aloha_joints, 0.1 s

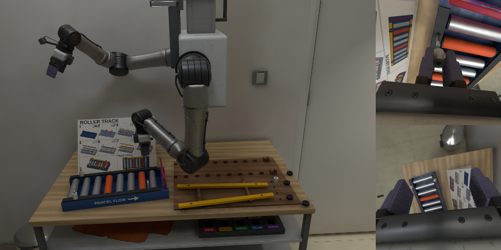R joints 77 18 -52 90 48 -107 52, 635 -90 540, 50 0 -87, 0 -100 0, 94. L joints -2 -8 -46 111 -8 -115 -126, 269 -53 145, 0 0 -100, -19 98 0, 19. Torso joints 521. Base. Camera 95 1270 810, -2 -93 -37, -100 4 -3
[-0.041, -0.140, -0.806, 1.933, -0.140, -2.004, -2.200, 0.20, 1.348, 0.308, -0.904, 1.570, 0.831, -1.868, 0.904, 1.00, 0.521, 0.000, 0.000, 0.000]

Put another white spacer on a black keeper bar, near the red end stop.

[-0.045, -0.132, -0.804, 1.920, -0.136, -1.983, -2.198, 0.17, 1.348, 0.308, -0.904, 1.570, 0.831, -1.868, 0.904, 1.00, 0.521, 0.000, 0.000, 0.000]
